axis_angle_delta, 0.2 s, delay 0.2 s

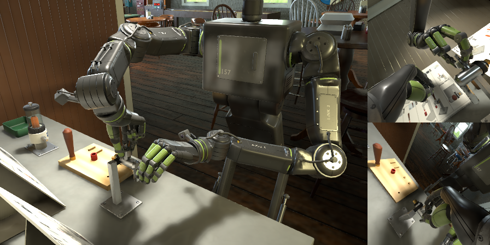R 519 -131 1017, 0 0 -100, -96 -29 0, 22, tips 15 32 124, 24 68 125, 6 69 125, -10 40 62, -21 39 57. L 564 -33 1000, 81 -28 -51, -48 17 -86, 0, tips 15 -41 124, 21 -51 125, 4 -50 125, -12 -51 122, -28 -53 109. Base. Camera 979 358 1393, -76 -50 -42, -54 84 -2

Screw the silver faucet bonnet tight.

right position: -0.2 -0.3 0.0; rotation: -0.01 -0.01 -1.00 48.3; gripper: 0.7; thumb: 0.1 1.1 -0.3; index: -0.1 -0.6 -0.1; middle: 0.0 -0.7 -0.2; ring: 0.0 0.1 -0.4; little: 0.0 0.0 -0.3
left position: 0.0 0.0 0.0; rotation: 0.99 -0.04 0.13 0.1; thumb: 0.1 -0.3 -0.1; index: 0.0 0.3 -0.1; middle: 0.0 0.0 0.0; ring: 0.0 0.0 0.0; little: 0.0 0.0 0.0
base: 0.0 0.0 0.0
